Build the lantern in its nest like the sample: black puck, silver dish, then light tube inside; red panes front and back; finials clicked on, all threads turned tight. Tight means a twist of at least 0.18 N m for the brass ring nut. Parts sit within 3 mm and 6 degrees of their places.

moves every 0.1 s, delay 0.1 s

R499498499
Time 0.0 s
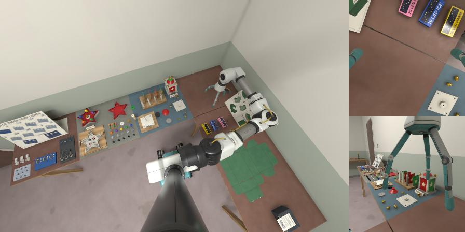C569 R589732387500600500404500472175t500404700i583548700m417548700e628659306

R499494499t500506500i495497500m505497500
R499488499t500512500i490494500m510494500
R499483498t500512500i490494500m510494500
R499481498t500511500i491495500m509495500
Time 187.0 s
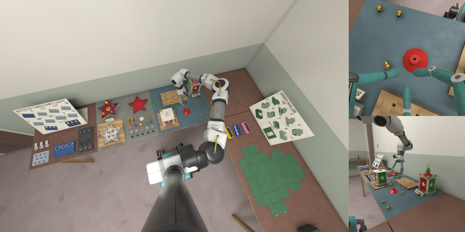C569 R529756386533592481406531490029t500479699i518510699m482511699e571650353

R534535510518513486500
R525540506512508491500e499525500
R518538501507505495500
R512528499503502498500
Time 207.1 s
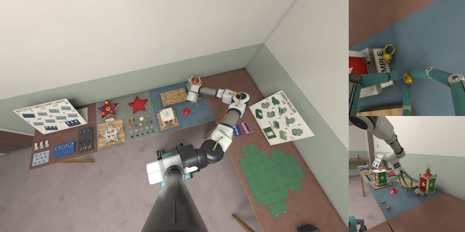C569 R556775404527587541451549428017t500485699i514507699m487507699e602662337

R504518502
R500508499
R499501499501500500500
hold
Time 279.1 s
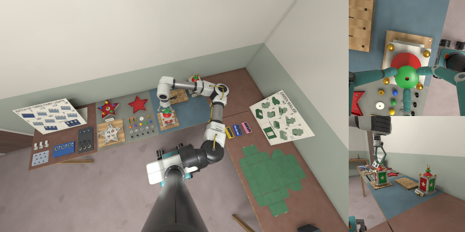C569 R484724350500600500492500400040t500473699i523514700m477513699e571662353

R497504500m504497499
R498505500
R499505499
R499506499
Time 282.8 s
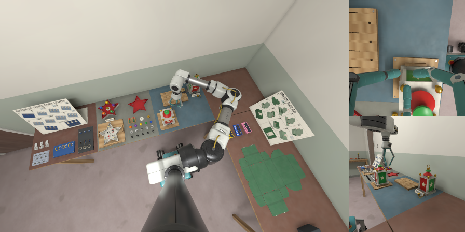C569 R507729368501600499476500403029t500479699i518510699m482511699e589662345

R556519542501511500500
R556519542501511500500e527500481
R557519542501511500500e523499483
R556518541501511500500
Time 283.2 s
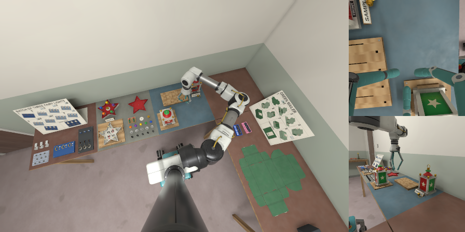C569 R526736383500600500464500407031t500478699i519511699m481511699e601663338

R556519541501511500500
R557519541501510499500
R556520541501510500500
R556522541501510500500
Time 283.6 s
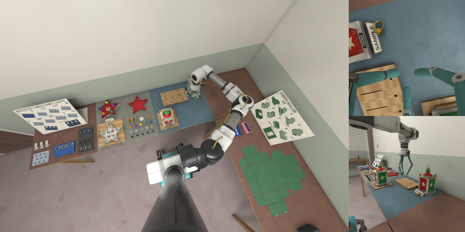C569 R545743398500600500453500412031t500478699i519511699m481511699e606664334

R552529538501510500500
R547538534500509499500
R536547526501507499500
R525553517501505499500
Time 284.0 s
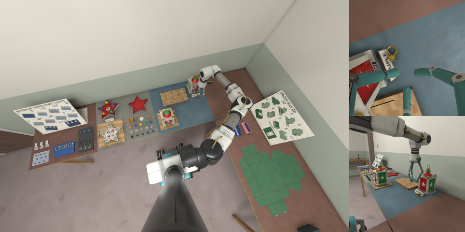C569 R562754411500600499443499418031t500478699i519511699m481511699e605667333

R514548508
R506538503
R501522500
R499510499
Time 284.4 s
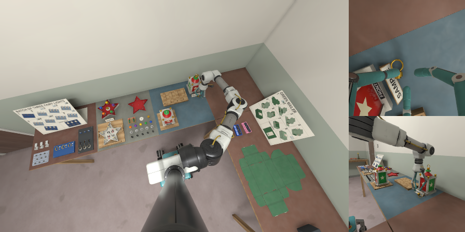C569 R567770414500600499441500420031t500478699i519511699m481511699e602673334

hold
hold
hold
R499508500497503502500
R499517502495505505500
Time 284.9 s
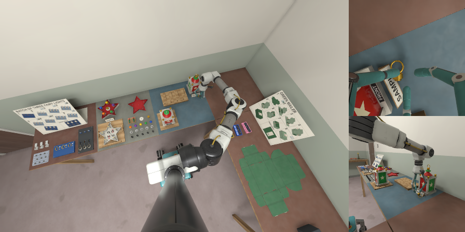C569 R567771414500600500441500420031t500478699i519511699m481511699e601675335

R499526503494505505500
R499527502496503504500
R502520498498502502500
R506512493
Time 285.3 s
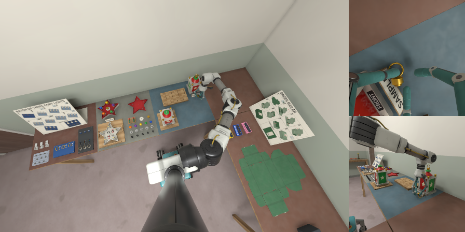C569 R567779415495600494437492423031t500478699i519511699m481511699e596679337

R509504490
R511501488t500499500
R512500487
R513500486
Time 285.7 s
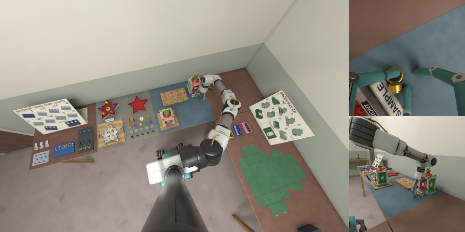C569 R569782413494600494436492423031t500479699i519511699m481511699e597680336

R513500486t500498501
R513500486
R513500486t500497501
R513501486
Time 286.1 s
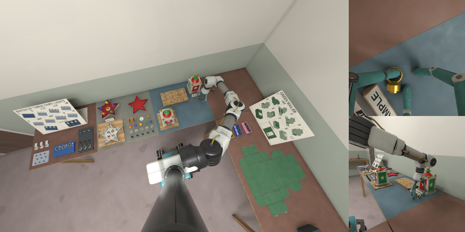C569 R573782409494600494436492423031t500479699i519511699m481511699e602680332

R512501486
R512501487
R508501490
Rt500498501
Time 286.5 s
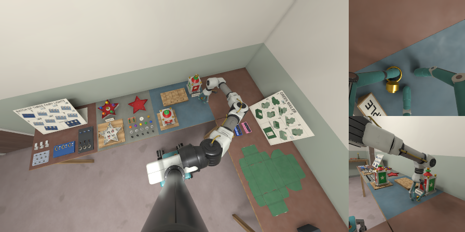C569 R578782406494600494436492423032t500478699i519511699m481511699e607679329

R502501496
hold
hold
R501489498t500499500
R501477498499503500500
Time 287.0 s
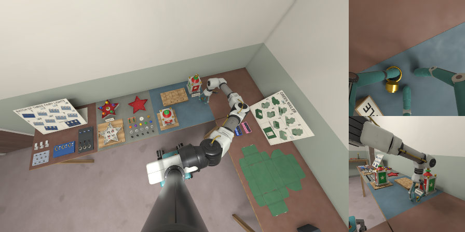C569 R579782405494600494436492423032t500478699i519511699m481511699e608678328

R500470501500513502500t500501500
R500471502501525504500
R500478504501533506500
R500484505501538507500e509494494
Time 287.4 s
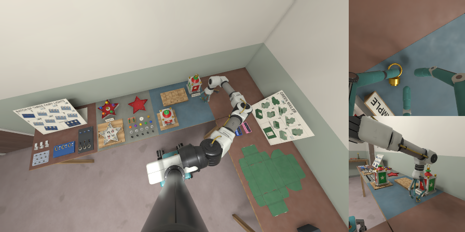C569 R579774405492600495427491432032t500478700i519511699m481511699e610675327

R501488505499539507500
R500489505499540508500
R500489505498540509500
R501489505497539509500
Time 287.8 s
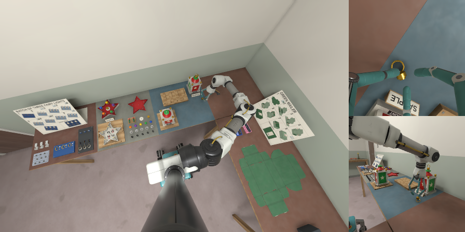C569 R578770408483598500406484470031t500478700i519511699m481511699e613673324

R500490505496538509500
R499493505496535509500
R497503504497526507500
R494512503498517505500
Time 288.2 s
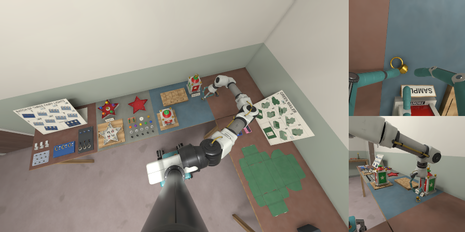C569 R578767410474596506405473515031t500478700i519511699m481511699e616673321

R494513501
hold
hold
hold
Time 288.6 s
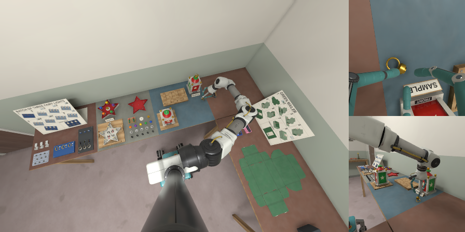C569 R576771411471595508409470529031t500478700i519511699m481511699e615675321

R499498499
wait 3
R499497499
hold
hold
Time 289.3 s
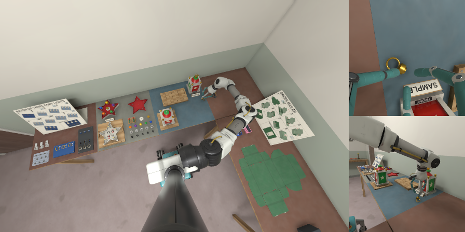C569 R576771412471595509409470529031t500478700i519511699m481511699e615675321

hold
R499509498
R499520498500500499500
R499527497
R499525498
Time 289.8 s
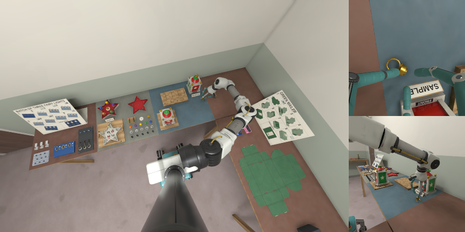C569 R576774412471595509409470529031t500478700i519511699m481511699e614676321

R499517498
hold
hold
hold
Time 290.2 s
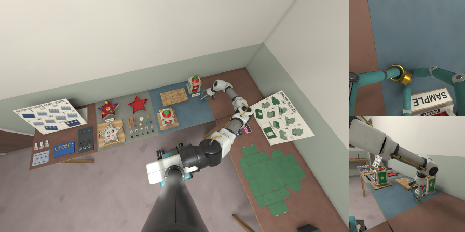C569 R576781411471595508409470529031t500478700i519511699m481511699e613679322

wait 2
Rt500505500i496498500m504498500
hold
Rt500505500i496498500m504498500
Rt500505500i497498500m504498500
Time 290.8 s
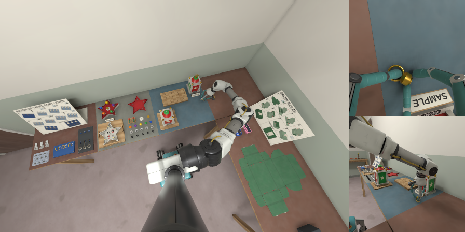C569 R576781411472596508409470529023t500483700i516509699m484509699e612679322

Rt500505500i497497500m504498500
Rt500501500i499499500m501499500
Rt500505498i494496498m506496498
Rt500507497i491494496m509494496
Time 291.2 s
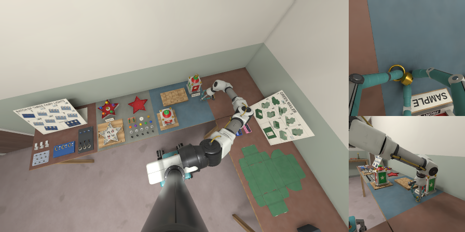C569 R576781411472596508409470529021t500485700i515509700m485509700e613679322

hold
Rt500508498i491495497m509494497
hold
hold
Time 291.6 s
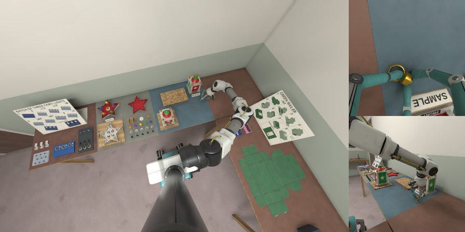C569 R576781411472596508409470529018t500485699i513509699m486509699e613679322

R499486498
R498474498501499500500
R492463494502490502500
R484461489503480504500
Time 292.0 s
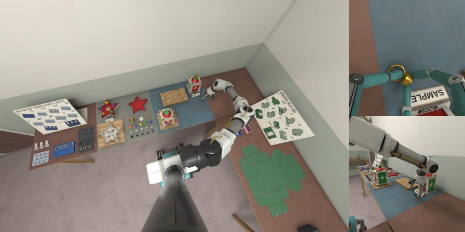C569 R576776411471595509409470528018t500486700i513509699m486509699e614678321

R477466484504471507500i492493498
R473473482505466508500
R472477481506464510500
R470479480507463511500
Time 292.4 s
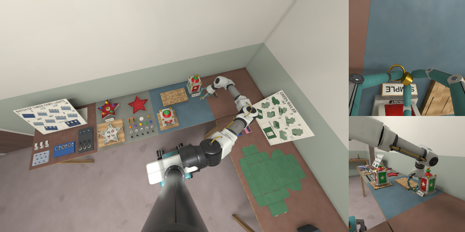C569 R568765406463593502407463496018t500486700i514508700m486509699e616674320

R470480480509464512500
R470480480510464513500
R470480480511465514500
R470480480512465514500
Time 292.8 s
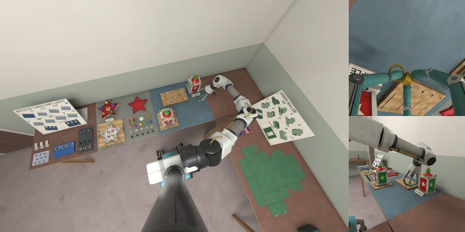C569 R557759399451587493424454455018t500485700i514508700m486509699e616675319

R470481480513466515500
R470480481514467516500
R470481480514468517500
R470481481515469517500
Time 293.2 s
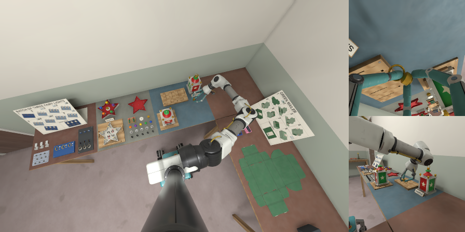C569 R547752392441579484457452423018t500485700i514508700m486509699e616677319

R470481480517469518500i491494496m508493497
R469481480518470519500
R469481480518471520500
R469481480518473521500
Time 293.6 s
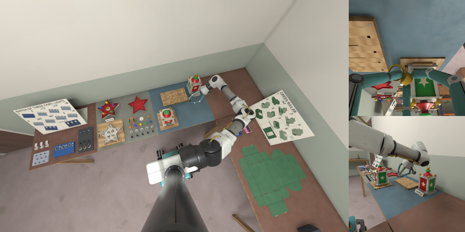C569 R536745385432569476497465406018t500485700i513508699m486508699e615680319

R470482480519474522500e495510501
R470482480520475522500
R470482480521475523500
R469481480521476523500
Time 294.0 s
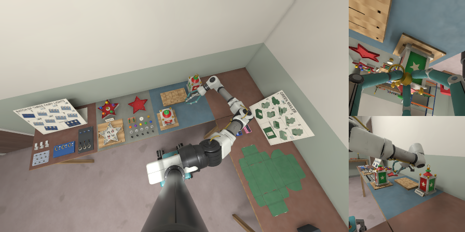C569 R525739379425558468533490406018t500485700i513508699m486508699e614683319

R469481480522478524500
R469482479522479525500
R469482480523481526500
R469482480523482526500
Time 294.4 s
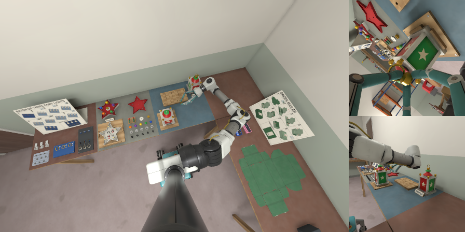C569 R515732372420545460554525420018t500485700i513508699m486508699e611688319

R469482480523483527500
R469482480523484527500
R468482479523485528500
R468482479524487528500i493493496m508495497
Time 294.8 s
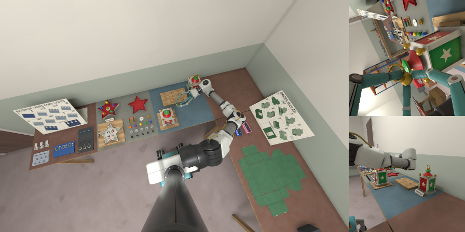C569 R504726365417531454554562443018t500485700i513508699m486508699e608694319

R469482479524489529500
R469482479524490529500
R469483480524491530500
R468485480524492530500
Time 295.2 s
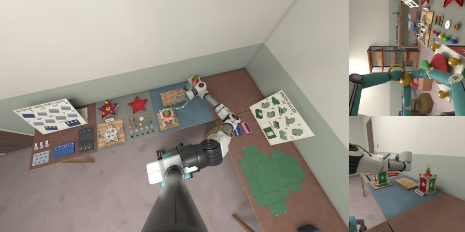C569 R494719358415516449534589470018t500485700i514508699m486508699e603703318

R470500481522494528500
R474515483519496524500
R483527488513498517500
R491528494
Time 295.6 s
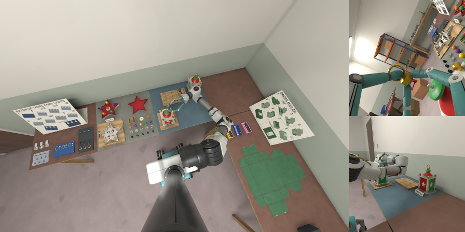C569 R485719352416502446505600496018t500485700i514508699m486508699e595713316

R497520497t500508497i492494497
hold
hold
hold
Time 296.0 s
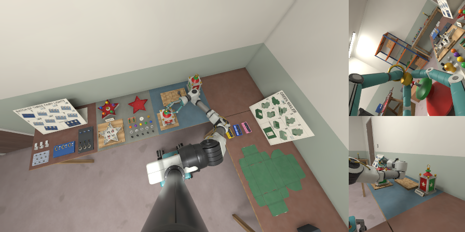C569 R484725351416500446500600499018t500486699i514508699m486508699e591718314

R499499499
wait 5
R499500499502500500500
R499500499505500500500
R500501499508500500500e504494503
R500501499508500500500
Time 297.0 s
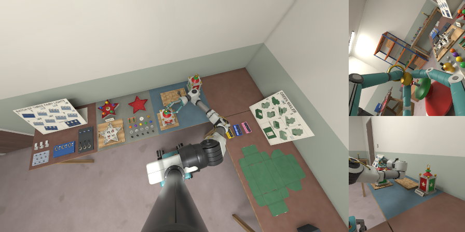C569 R484726351416501446500600501018t500486699i514508699m486508699e591717314

R500503498506500499500
R499504498
R499505498
R499506499501500500500
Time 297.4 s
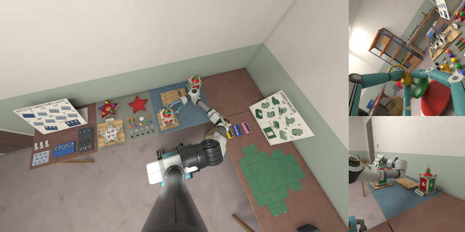C569 R484727352416506446501600509018t500486699i514508699m486508699e592716315

R500505498
R500503498i492495498m508494497
hold
hold
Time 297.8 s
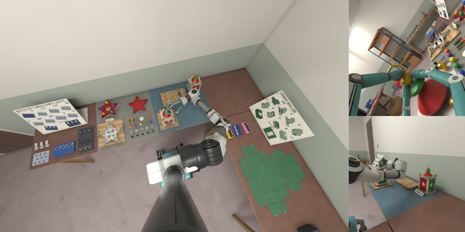C569 R484729352416506446501600510018t500485699i514508699m486507699e592717315

R499499499
hold
Rm509497497
hold
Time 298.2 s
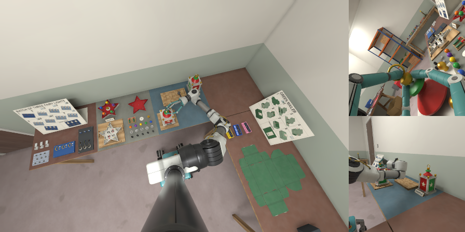C569 R484729352416506446501600510018t500485699i513508699m485507699e592717315

hold
hold
Rt500504499i496497499m505498499
Rt500499500i499500500m500499500
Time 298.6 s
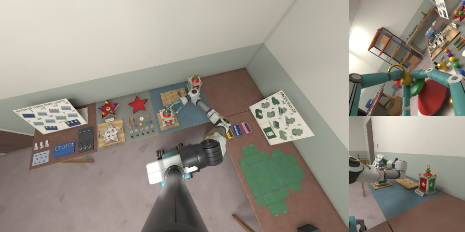C569 R484729352416506446501600510018t500485699i513508699m486507699e592717315

Ri501500500m499501500
Rt500499500i502501500m499501500
Rt500499500m498502500
Rt500498500i503502500m497503500
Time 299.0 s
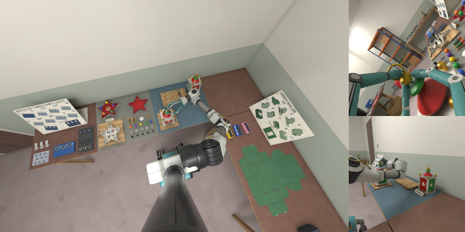C569 R484729352416506446501600510021t500483700i515509700m484507699e592717315

Rt500497500m496504500
hold
Rt500499500
Rm498504501
hold
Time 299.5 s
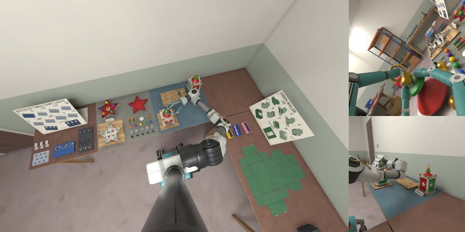C569 R484729352416506446501600510028t500480700i517510700m481508699e592717315

hold
R510494505t500495500i505503500m494507501
R520489511502500500500t500493500i506504500m492510500
R526483516509499500500m492509500
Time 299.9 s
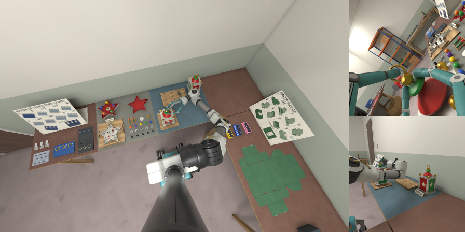C569 R484729352416506446501600510030t500480700i518511700m479510699e592716315

R523481514518498499500m498501500
R513481508527496498500i501500500m502497500
R503483501532495498500
R496485496535493498500m502498500
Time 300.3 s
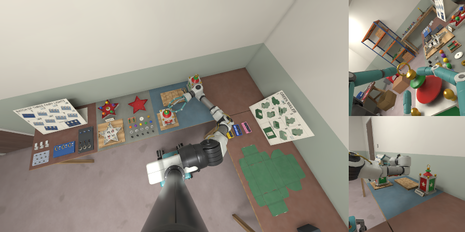C569 R492724357417516446501597526044t500473700i523514700m474516700e596711317

R493487495535491498500
R492487494535489497500m501499500
R492487494534487497500
R492487494534486496500
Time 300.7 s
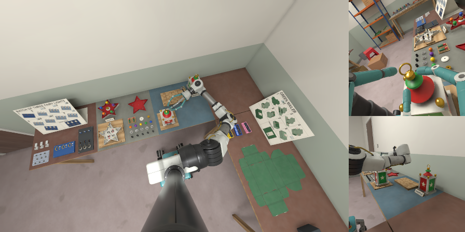C569 R491722356423539450499578562042t500473700i523514700m476514700e599704321

R492487494533484496500
R492488494532483495500
R491488493531481494500
R491488493530479494500
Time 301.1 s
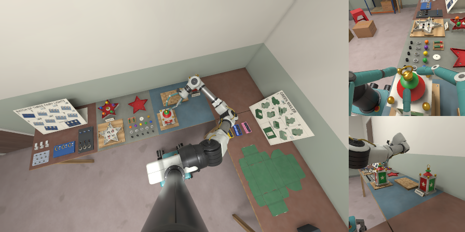C569 R489719355434561457488549587042t500473700i523514700m476514700e598699326

R491487493529478493500
R491488493527477492500
R491488493526476492500
R491489493525475491500
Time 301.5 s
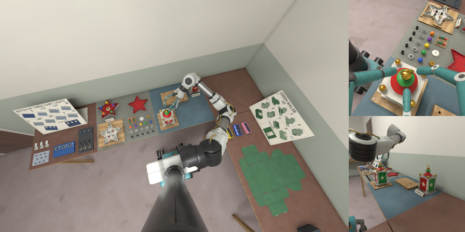C569 R487717353449579466468519593042t500473700i523514700m476514700e593693333

R490488493524474490500
R490489493523473489500e476471525
R490489492521472488500e478457526
R490489492519472487500e482446525
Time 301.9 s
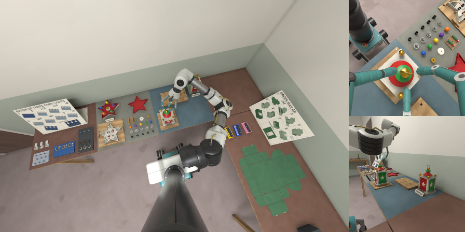C569 R486714352467592478442498581042t500473700i523514700m476514700e585686342

R491490492518472486500e478446523
R491491493516472485500e473448521
R491494493514473485500e474453517
R493503495510479488500e481463511
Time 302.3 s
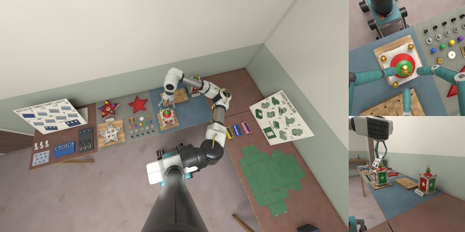C569 R484712351488599492418494557042t500473700i523514700m476514700e576668350

R496512496506486492500e490481505
R498513497e497495501
hold
hold
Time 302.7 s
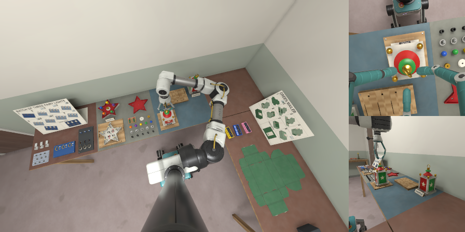C569 R484715351500600500408500539042t500473700i523514700m476514700e571659354

hold
hold
R499508498
R499517498
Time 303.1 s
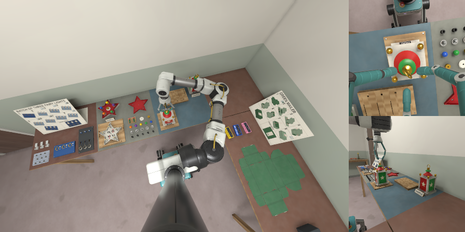C569 R484716351500600500408500539042t500473700i523514700m476514700e571660353

R499525498
R499527499
R499526499
R500522499
